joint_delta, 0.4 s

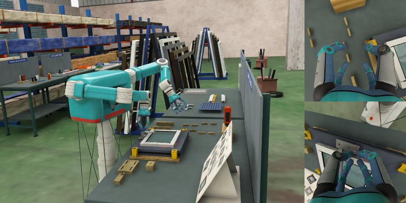R joints 89 0 -85 88 83 -97 32, 307 48 115, 10 -31 -95, 30 91 -27, 16, tips 0 -15 124, 14 0 123, 0 15 123, -15 0 123. L joints 76 88 -91 134 -134 55 36, 442 340 177, 58 0 -82, 58 -70 41, 60, tips 0 37 123, 36 0 123, 0 -37 123, -37 0 123. Torso joints 530. Base. Camera 1369 -1470 712, -53 82 -22, 84 53 -5

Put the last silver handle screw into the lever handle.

R510550525559505498484544t500478500i523500500m500522500r478500500 L500499500500500501500501t500500500i500500500m500500500r499500500 B500500500
